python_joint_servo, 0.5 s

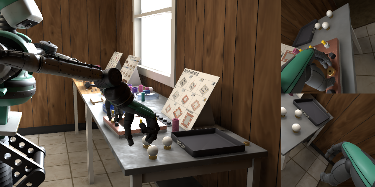R joints 44 104 -48 125 79 -40 24, 439 -368 913, 0 0 -100, 99 17 0, 43, tips 15 18 124, 24 76 126, 6 76 125, -10 40 66, -21 39 60. L joints 103 69 -117 105 110 -36 -39, 480 225 818, 0 0 -100, -49 87 0, 31, tips 15 -23 124, 24 -69 125, 6 -70 125, -10 -41 66, -22 -40 59. Torso joints 225. Base. Camera 189 -1207 1222, 28 94 -19, 96 -29 -1
right.servo_j([0.772, 1.811, -0.830, 2.180, 1.376, -0.691, 0.412])
right.gripper.move(0.043)
right.move_thumb(0.015, 0.018, 0.124)
right.move_index(0.024, 0.076, 0.126)
right.move_middle(0.006, 0.076, 0.125)
right.move_ring(-0.010, 0.040, 0.066)
right.move_little(-0.021, 0.039, 0.060)
left.servo_j([1.794, 1.197, -2.036, 1.840, 1.913, -0.623, -0.680])
left.gripper.move(0.031)
left.move_thumb(0.015, -0.023, 0.124)
left.move_index(0.024, -0.069, 0.125)
left.move_middle(0.006, -0.070, 0.125)
left.move_ring(-0.010, -0.041, 0.066)
left.move_little(-0.022, -0.040, 0.059)
torso.move(0.225)
base.move(0.000, 0.000, 0.000)

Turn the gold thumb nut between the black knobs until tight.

right.servo_j([0.771, 1.809, -0.831, 2.178, 1.374, -0.691, 0.412])
right.move_thumb(0.015, 0.017, 0.125)
right.move_middle(0.006, 0.076, 0.126)
right.move_ring(-0.010, 0.040, 0.065)
left.servo_j([1.744, 1.257, -2.004, 2.076, 0.939, -0.661, 0.722])
left.move_middle(0.006, -0.069, 0.125)
left.move_ring(-0.010, -0.040, 0.066)
left.move_little(-0.021, -0.040, 0.059)
